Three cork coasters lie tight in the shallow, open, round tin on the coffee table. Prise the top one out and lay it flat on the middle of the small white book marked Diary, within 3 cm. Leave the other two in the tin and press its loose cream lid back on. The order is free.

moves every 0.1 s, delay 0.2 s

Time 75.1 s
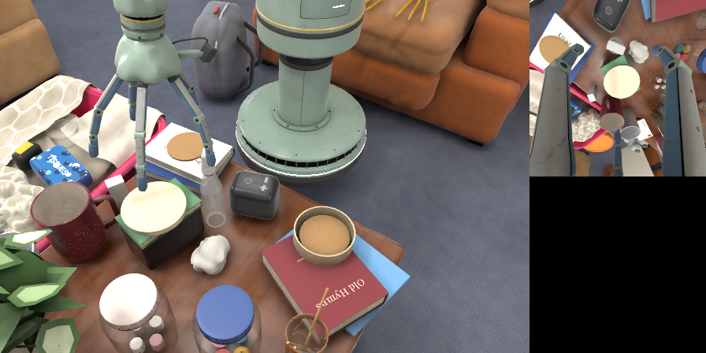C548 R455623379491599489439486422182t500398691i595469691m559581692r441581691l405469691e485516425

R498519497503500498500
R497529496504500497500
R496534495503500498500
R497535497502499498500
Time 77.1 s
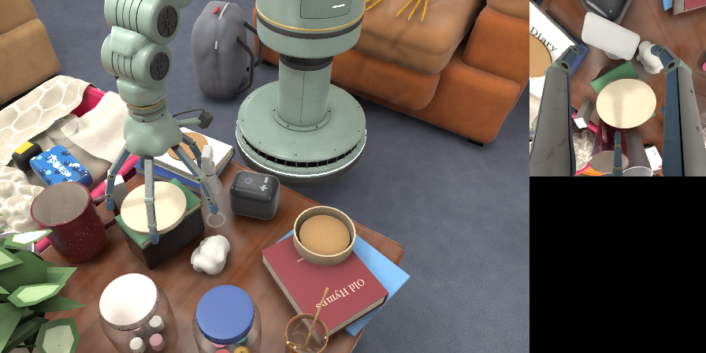C548 R454654377497600496439495421182t500401692i595469692m559581692r442580691l406469691e479558423

R500503500t500508500i489503500m494491500r507491500l511504500e506498497
Rt500506500i489503500m494491500r507491500l511504500e504498498
R500500501t500505500i489503500m494491500r507491500l511504500e501499500
Rt500506500i489503500m494491500r507491500l510503500e501500500
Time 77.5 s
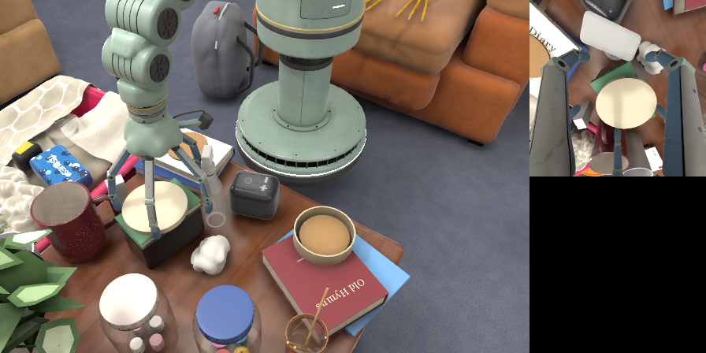C548 R453655377497600496439494421157t500414692i579474692m550568692r451567692l421474692e481558423

Rt500507500i496501500m498497500r503496500l505502500
Rt500508500i496501500m498497500r502497500l503501500
R500500500t500503500i499500500m500499500
Rt500502500i491503500m494492500r506492500l509503500
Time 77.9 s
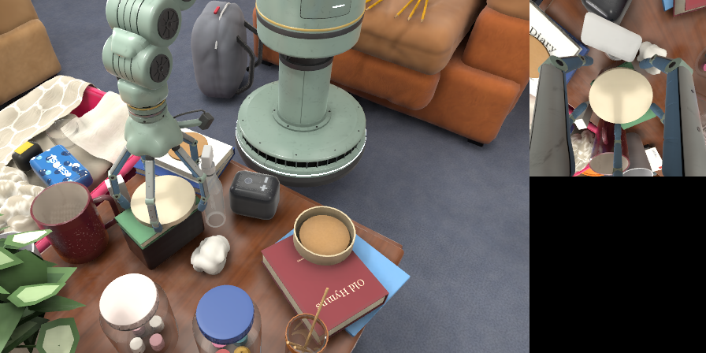C548 R454655377497600496440495420137t500423692i569478692m544560692r458558691l432478691e481558423

Ri499500500m499499500r501499500l501500500
Rt500502500i499500500r500499500l499500500
Rt500504500i503499500m501502500r498503500l496499500
hold
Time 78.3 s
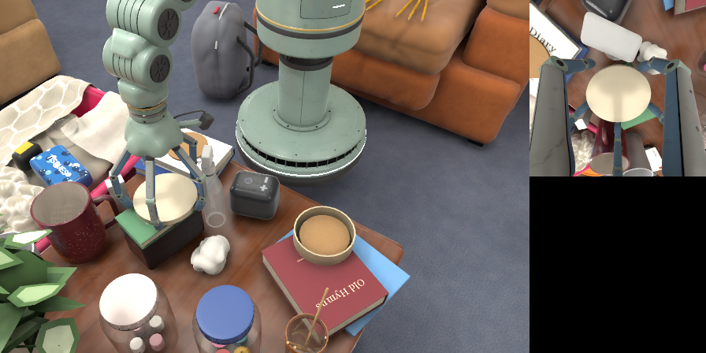C548 R454655377497600496440495421128t500426692i565479692m541556692r460555691l436479692e481558423

hold
hold
hold
hold
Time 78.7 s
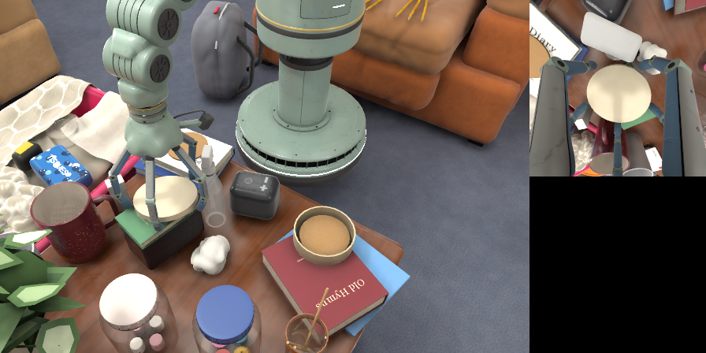C548 R454655377497600496440495421128t500430692i566478692m542557692r459557691l434479692e481558423

hold
R498501499497500500500
R499501500495500500500
R501501502494500500500
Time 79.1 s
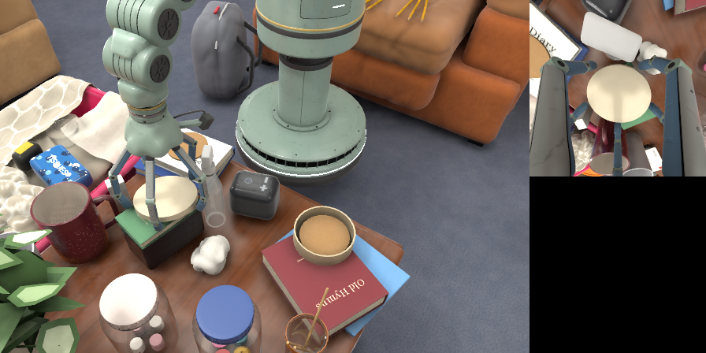C548 R454655377497600495440494421128t500430692i566478692m542557692r459557691l434479692e481556422

R502499502493500500500
R501499502493500500500
R501500503494500500500
hold
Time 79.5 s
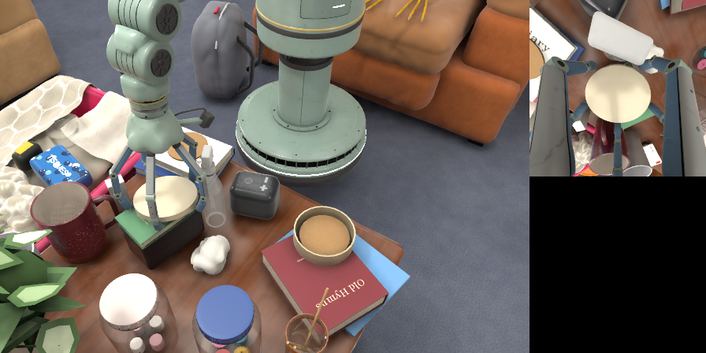C548 R454655377497599486439487421128t500430692i566478692m542557692r459557691l434478692e479545424

hold
hold
hold
hold
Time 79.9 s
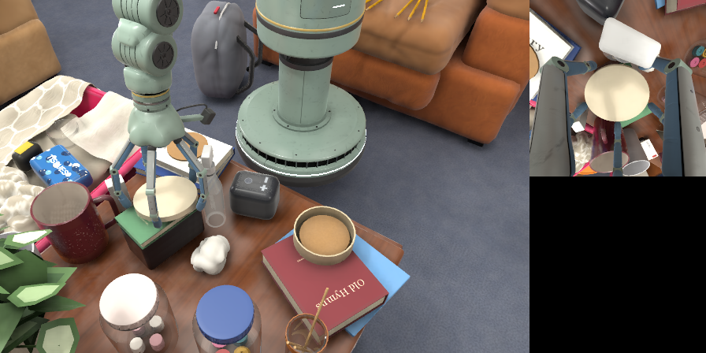C548 R454655377497598482440483422128t500430692i566478692m542557692r459557691l434478692e478543425

R500500500
Rt500506500i496501500m498497500r503496500l505501500
hold
Ri496501500m498497500r503496500l505502500
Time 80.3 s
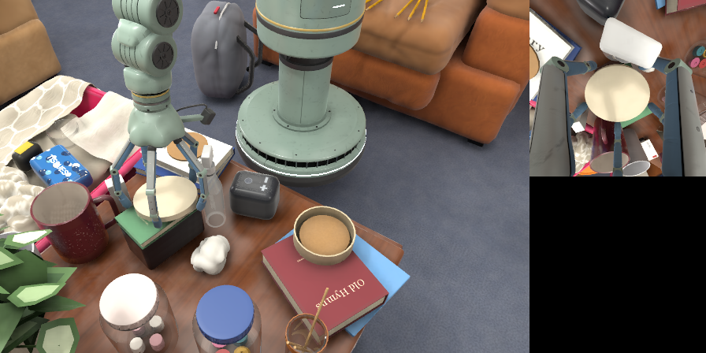C548 R454655377497598482440484422128t500430692i566478692m542557692r459557691l434479692e478543425

Rt500497500i496501500m498497500r503496500l505502500
Ri496501500m497497500r500499500l501500500
Ri501500500m497496500
Rt500502500i498501500m499498500r502497500l503501500
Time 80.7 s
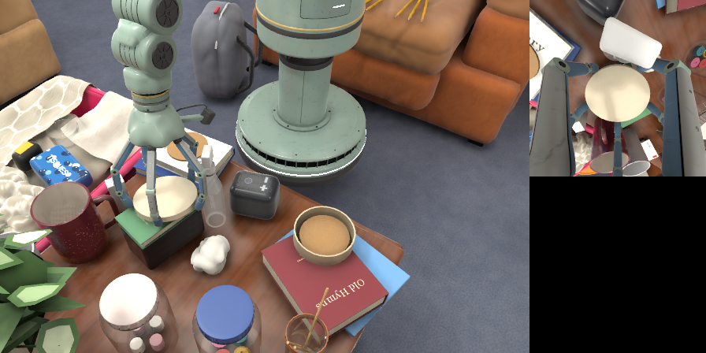C548 R454655377497598482440484422120t500433692i563479692m539554692r461553691l438480691e478543425

Rt500508500i491503500m495493500r506491500l510503500
hold
Rl510503500
hold
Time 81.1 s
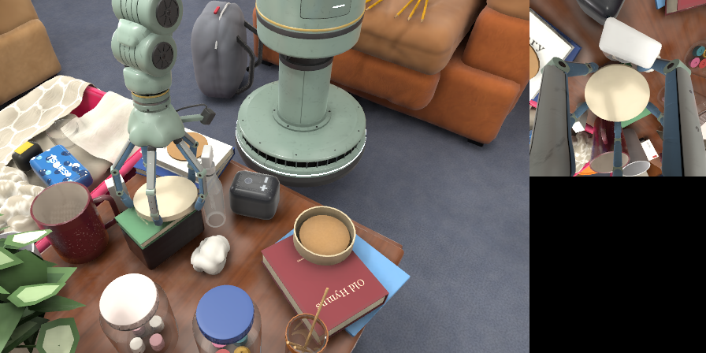C548 R454655377497598482440484422117t500434692i562480692m538552692r462552691l438480691e478543425

hold
R499493500
R498485499
R498478499
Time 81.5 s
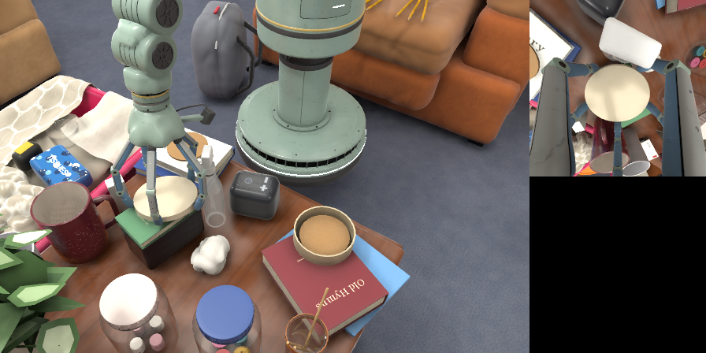C548 R454655377497598482440484422117t500434692i562480692m538552692r462552691l438480691e478543425

R498473498500499501500
R498466498500498502500
R499462497501498503500
R502459497501496503500
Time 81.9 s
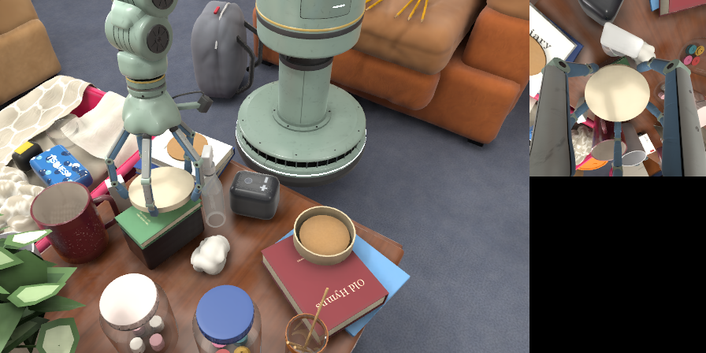C548 R453645376496598482440483422117t500434692i562480692m538552692r462552691l438480691e478532425

R509461497501494503500
R521467494500491503500
R534476492500487502500
R541484491500485502500
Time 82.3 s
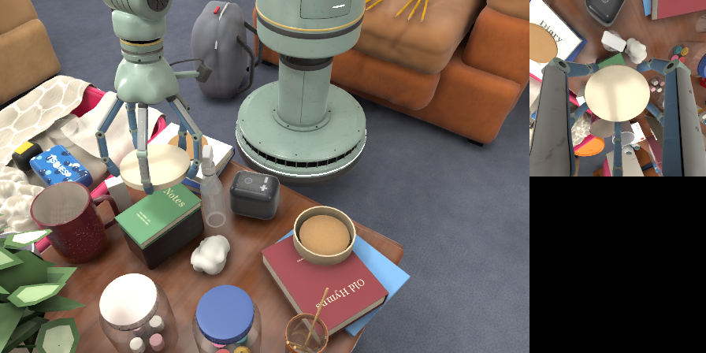C548 R455628375492598481447480418117t500435692i562480692m538552692r462552691l438480691e483517425

R542490491500485502500
R543496491501485501500
R541500491501486501500
R541506491501486501500
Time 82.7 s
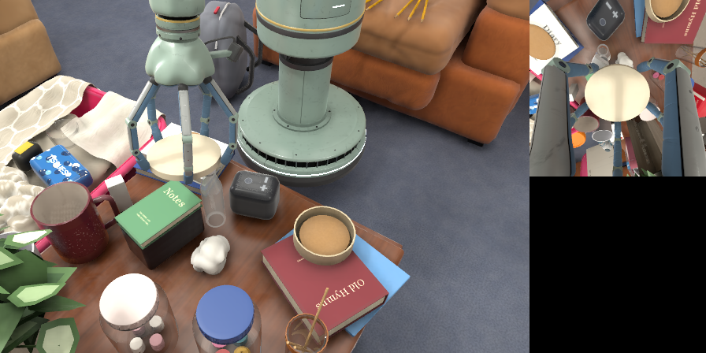C548 R473622371493598479467478408117t500434692i562480692m538552692r462552691l438480691e495510423

R540509492502487501500
R536509493502488500500
R533508493502489500500
R525506495501491500500
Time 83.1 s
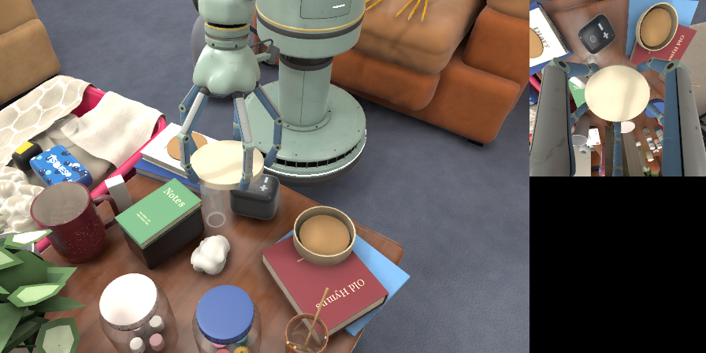C548 R490624368495598480486480403117t500434692i562480692m538552692r462552691l438480691e505512419

R517503496500494500500
R508501498
hold
hold
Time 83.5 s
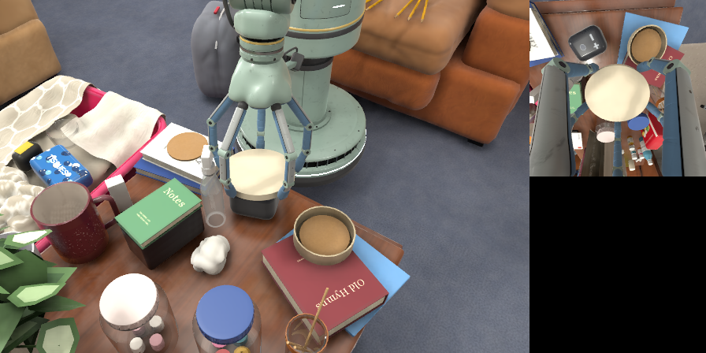C548 R500626366497598481498481402117t500435692i562480692m538552692r462552691l438480691e510513418

hold
R507504500
R515509501
R524515502500500501500
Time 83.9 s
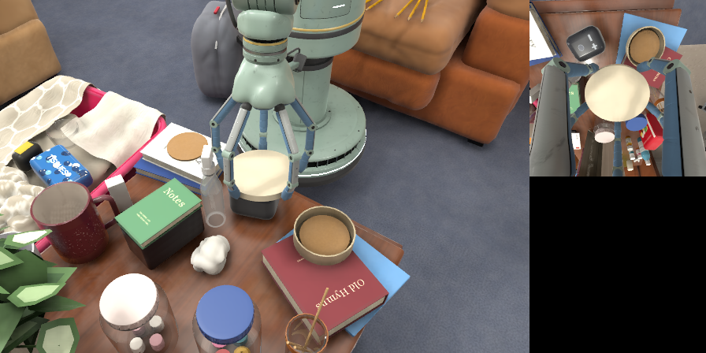C548 R500627366497598481497481402117t500434692i562480692m538552692r462552691l438480691e511514418

R529519502
R533522502
R534522503500500501500
R536522504
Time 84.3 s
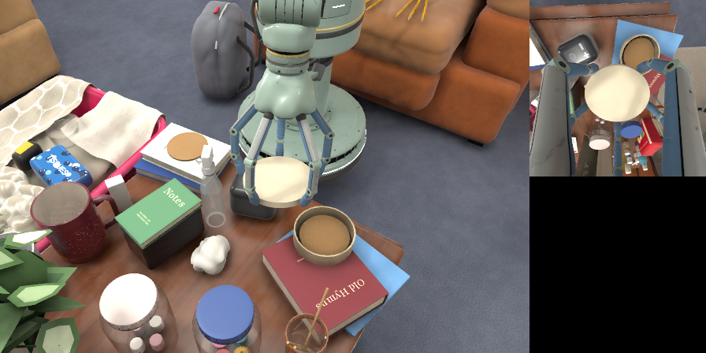C548 R511633366496598481497481402117t500435692i562480692m538552692r462552691l438480691e520518416

R534522503499500501500
R529523500
R523524499
R513527497
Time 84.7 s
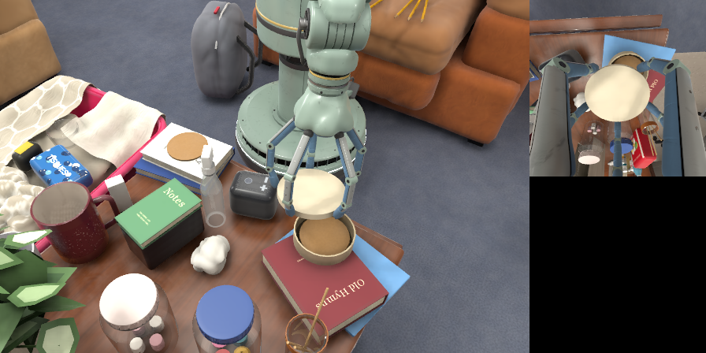C548 R525643367494598481498481402117t500434692i562480692m538552692r462552691l438480691e531526415

R505528497
R500522495
R500517497
R499514499i492504500m495494500l509504500
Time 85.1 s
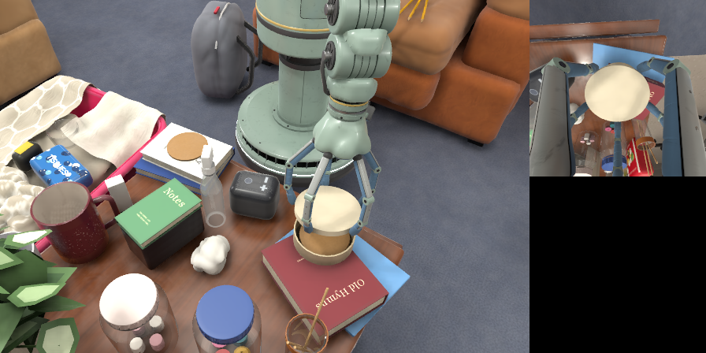C548 R530654366494598481498481402117t500434692i562480692m538552692r462552691l438480691e532537413

R499510499i492504500m495494500l509504500
R499506497i492504500m495494500l509504500
R499502495i492504500m495494500l509504500
R498500494i492504500m495494500l509504500
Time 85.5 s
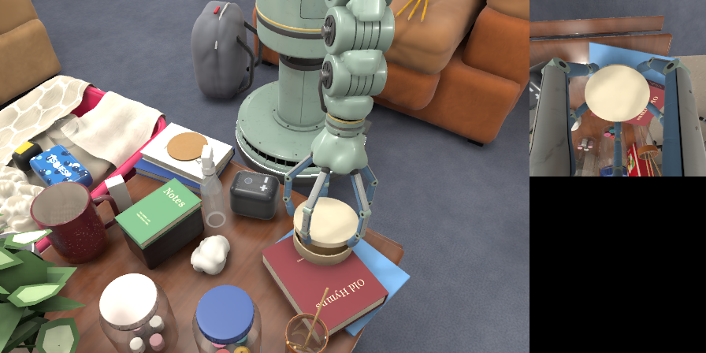C548 R530660365495598481498481402117t500434692i562480692m538552692r462552691l438480691e532541413

R498500494i492504500m495494500l509504500
R498501494i492504500m495494500l509504500
R499500494i492504500m495494500l509504500
R499500495501500500500t500504500i492504500m494494500l509504500
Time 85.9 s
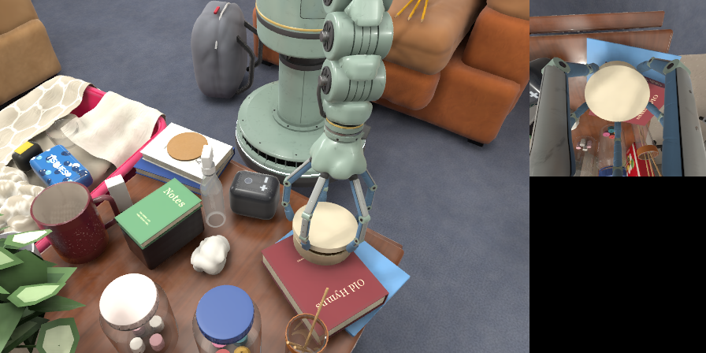C548 R529660363495598481498481402117t500434692i562480692m538552692r462552691l438480691e531543412

R499500496502500500500i492504500m494494500r506492500l509504500
R499501497503500499500i492504500m495494500l509504500
R500502498504500499500i492504500m495494500l509504500
R500502498505500499500i492504500m495494500l509504500
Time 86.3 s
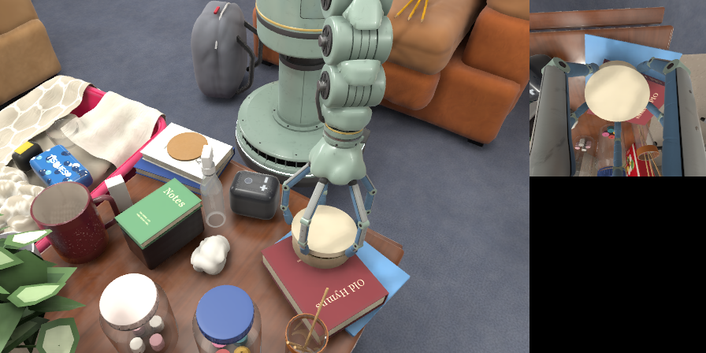C548 R528660361495598483498483402117t500434692i562480692m538552692r462552691l438480691e530546411

R500501498505500499500i492504500m495494500l509504500
R499500497504500498500i492504500m495494500l509504500
R500503500504500499500i492504500m495494500l509504500
R500502499503500499500i492504500m495494500l509504500
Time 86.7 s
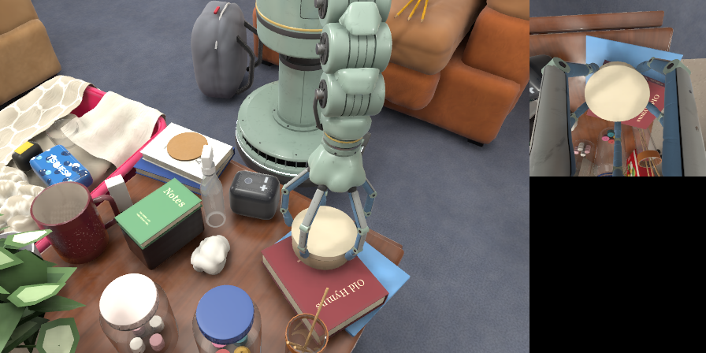C548 R528661361497599490497490401117t500434692i562480692m538552692r462552691l438480691e528552410

R500501498502500499500i492504500m494494500r506493500l509505500
R499502500502500499500i493504500m495494500l509505500e502511498
R500501498501500500500i492504500m494494500l509505500e506507498
R500502500i493504500m495495500l509504500e505506498
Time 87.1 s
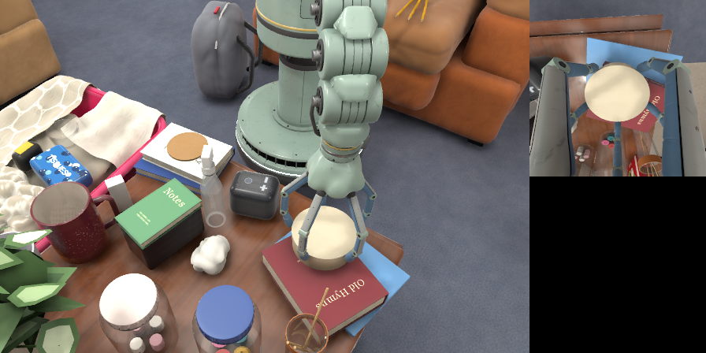C548 R528661360499600494497494400117t500434692i562480691m538552692r462552691l438480691e528557410

Ri493504500m495495500l509504500e503504500
R500502500i492504500m494495500l509505500e504504499
R500503500i492504500m494494500l509505500e506503498
Ri493504500m494495500l509504500e503501499
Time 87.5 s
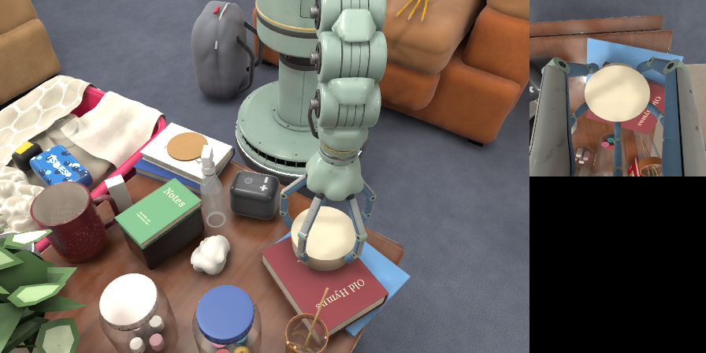C548 R528662360499600495497495400117t500434692i562480691m538552692r462552691l438480691e529558410

Ri493504500m495495500l509504500
Ri493504500m495495500l509504500
Ri493504500m495495500l509504500
Ri493504500m495495500l509504500
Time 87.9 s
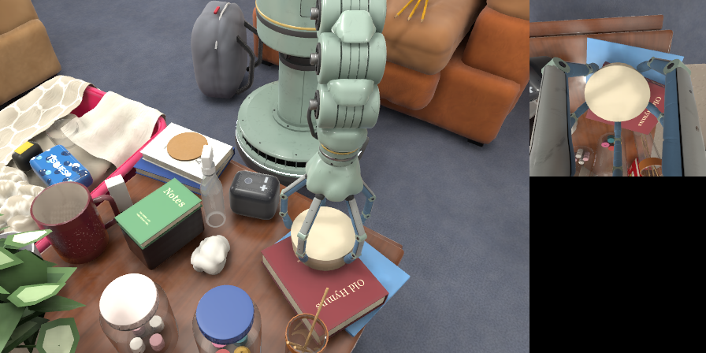C548 R528662360499600495497495400117t500434692i562480691m538552692r462552691l438480691e530558410

Ri493504500m495495500l509504500
Ri493504500m495495500l509504500
R500500501500500499500i493504500m495495500l509504500
R500499501500500498500i493504500m494495500l509504500
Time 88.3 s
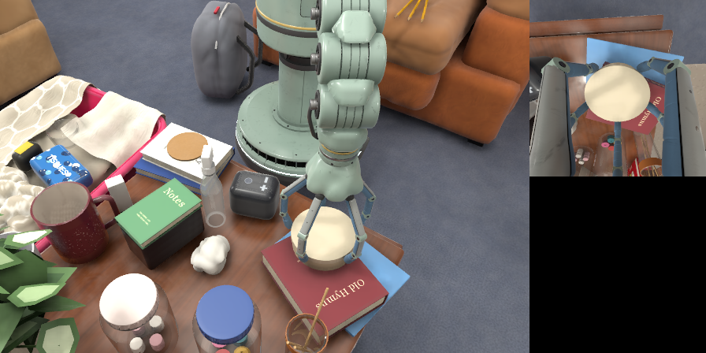C548 R528662360499600495497495400117t500434692i562480691m538552691r462552691l438480691e530558410

R499498500499500498500i493504500m494495500l509504500
R499497500499500498500i493504500m495495500l509504500
R500497499i493504500m495495500l509504500
R502499498i493504500m495495500l509504500
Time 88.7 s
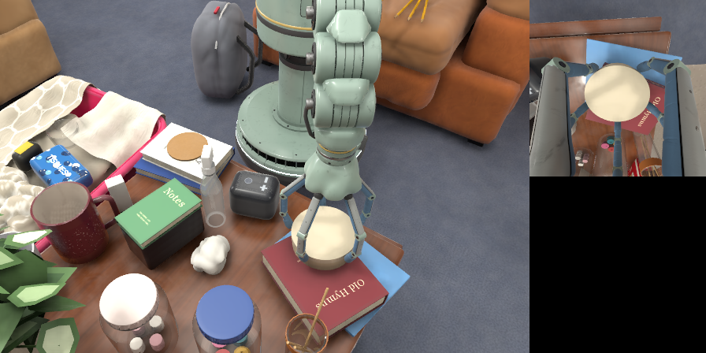C548 R528662360501600494497494400117t500434692i562480691m538552692r462552691l438480691e527556409

R503500499i493504500m495495500l509504500
R502500499i493503500m495495500l509504500
R502499499i493503500m494495500l509504500
R502500499i493503500m494495500l509504500
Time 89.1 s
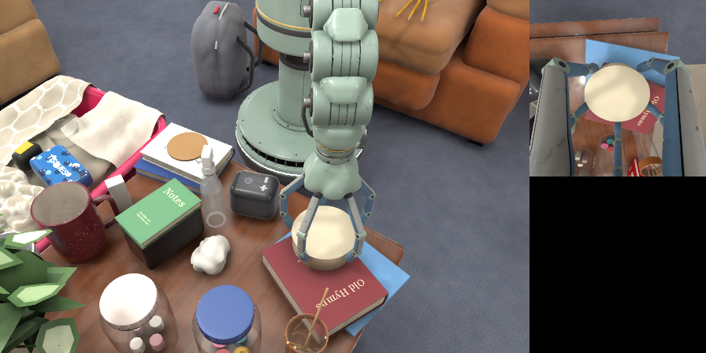C548 R529661360502600494497494400117t500434692i562480691m538552692r462552691l438480691e528556409

Ri493503500m495495500l509504500
R501501500500500501500i493503500m495495500l509504500
R500501500500500502500i493503500m495495500l509504500
R501501500500500502500i493503500m494495500l509504500
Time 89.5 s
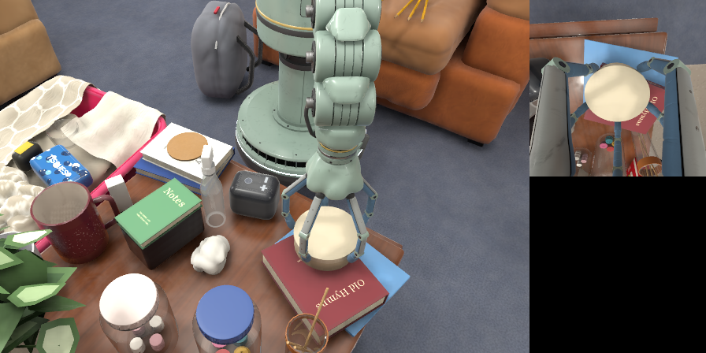C548 R529661360502600494497494400117t500434692i562480691m538552692r462552691l438480691e529556409

R500501500500500502500i493503500m494495500l509504500
R501501500500500502500i493503500m494495500l509504500
R501501500500500502500i493503500m494495500l509504500
R501501500500500503500i493503500m494495500l509504500
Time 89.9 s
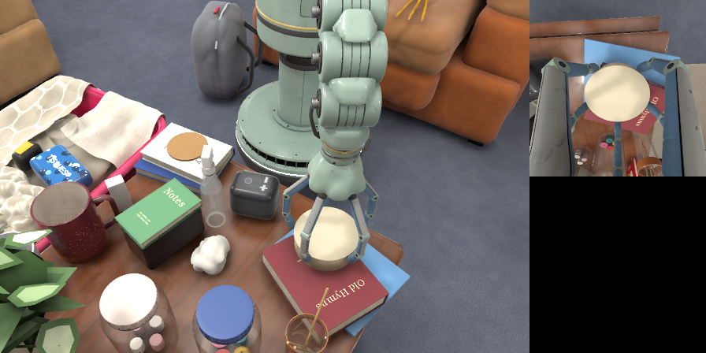C548 R529662360499600494497494400117t500434692i562480691m538552692r462552691l438480691e531557409

Ri493503500m495495500l509504500
R501501500500500502500i493503500m495495500l509504500
Ri493503500m494495500l509504500
Ri493503500m494495500l509504500
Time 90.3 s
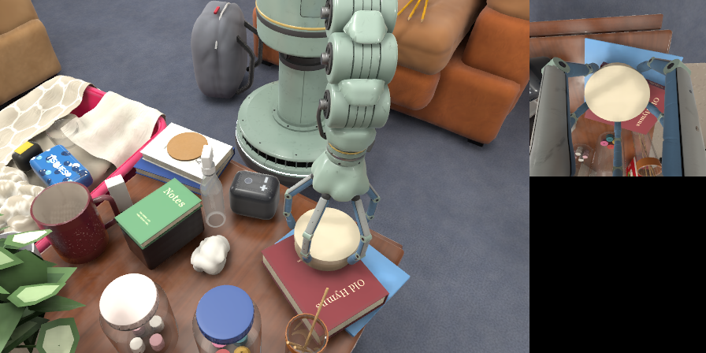C548 R530662360496600494497494400117t500434692i562480691m538552692r462552691l438480691e533558410

R500501500500500501500i493503500m494495500l509504500
Ri493503500m494495500l509504500
R500501500i493503500m494495500l509504500
Ri493503500m494495500l509504500
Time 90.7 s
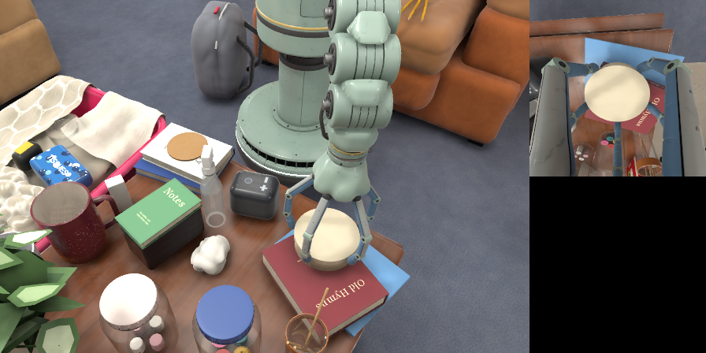C548 R530663360494600494497494400117t500434692i562480691m538552692r462552691l438480691e534558410

R500501500i493503500m494495500l509504500
Ri493503500m494495500l509504500
Ri493503500m494495500l509504500
Ri493503500m494495500l509504500
